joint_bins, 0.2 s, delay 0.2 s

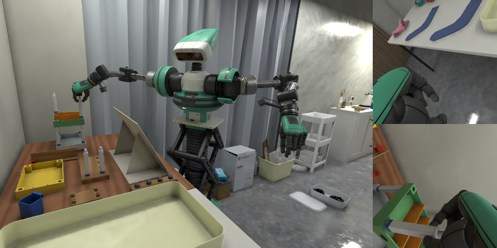R joints -41 98 51 114 -136 96 -142, 439 -516 301, -27 -58 -77, 90 -44 1, 6, tips 16 32 124, 16 60 126, 7 45 63, -10 43 56, -22 42 50. L joints 82 121 -84 123 74 -49 34, 341 534 206, 0 -1 -100, -91 -40 0, 11, tips 15 -28 124, 16 -65 125, 6 -43 74, -10 -41 66, -21 -39 60. Torso joints 273. Base. Camera 1141 546 479, -85 -46 -25, -49 87 4

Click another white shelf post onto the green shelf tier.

128 126 127 129 126 126 127 0 128 137 124 130 119 124 128 128 128 128 127 129 128 128 129 128 128 128 128 128 128 128 31 128 128 128 128 128 128 128 128 128 128 128 128 128 128 128 128 128 128 128
